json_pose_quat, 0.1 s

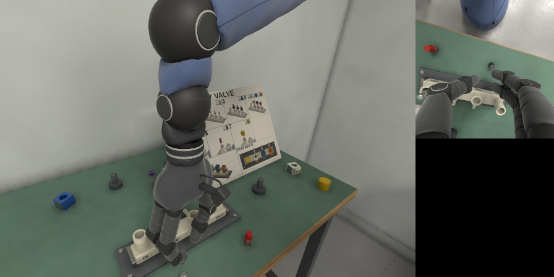R 621 -22 84, -6 7 -100, 0 100 7, 25, tips 0 -24 177, 15 23 178, -15 23 178. Base. Camera 412 152 439, 60 -66 -45, -73 -68 2
{"arm": {"position": [0.621, -0.022, 0.084], "rotation": [0.028, -0.001, -0.999, -0.034], "gripper": 0.025, "thumb": [0.000, -0.024, 0.177], "index": [0.015, 0.023, 0.178], "middle": [-0.015, 0.023, 0.178]}, "base": [0.000, 0.000, 0.000]}

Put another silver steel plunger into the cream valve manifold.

{"arm": {"position": [0.611, 0.002, 0.072], "rotation": [0.024, -0.001, -0.999, -0.033], "thumb": [0.000, -0.025, 0.177], "middle": [-0.015, 0.022, 0.178]}}
